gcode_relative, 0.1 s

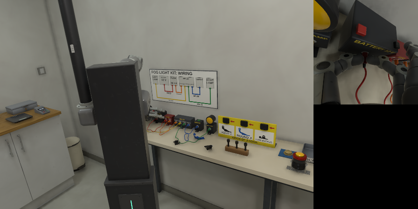R 729 -65 43, 35 -70 -62, -47 -71 53, 4, tips 0 -16 160, 30 95 176, 0 11 161, -30 95 176. Base. Camera -985 -243 733, 95 9 -31, 6 -99 -10

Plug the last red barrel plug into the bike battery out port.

G91 G1 X0.7 Y-0.6 Z-0.3 A0.0 B0.0 C0.0 S0.0
M100 (thumb) 0.0 -7.5 4.6
M100 (middle) 0.0 9.9 6.6
